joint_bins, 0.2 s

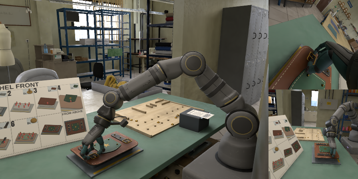R joints -20 38 27 87 18 35 -60, 408 398 38, 0 -2 -100, 7 100 -2, 19, tips 14 17 91, 15 59 92, 5 38 53. Torso joints 505. Base. Camera -171 746 450, 70 -67 -24, -69 -72 -1

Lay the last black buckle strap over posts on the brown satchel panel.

128 128 128 128 128 128 128 77 127 125 128 127 130 128 128 128 128 128 128 128 128
